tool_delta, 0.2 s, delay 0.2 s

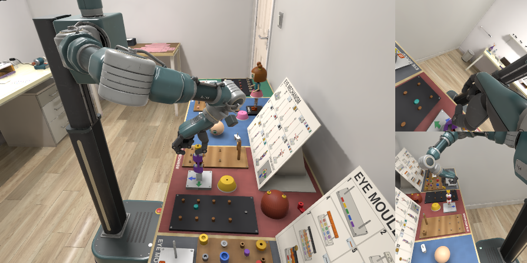R -41 462 621, -12 99 -1, -98 -12 -16, 16, tips 17 25 107, 17 69 108, 7 44 74, -10 40 66, -22 40 59. Base. Camera 615, -2 52 85, 100 4 0

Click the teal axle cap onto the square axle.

R562496575507499503500i500500500m500500500r500500500l501499501 B500500500
